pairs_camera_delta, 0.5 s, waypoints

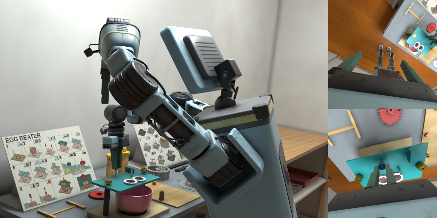R -187 225 1870, 2 100 8, 57 -8 82, 18. L -159 -35 1449, -9 98 16, 26 -13 96, 110. Base. Camera 1544, 9 -98 -16

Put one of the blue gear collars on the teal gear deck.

R: position x=-3 y=+30 z=+5 grip=-18 | base forward=+0 left=+0 turn_left=+0.0
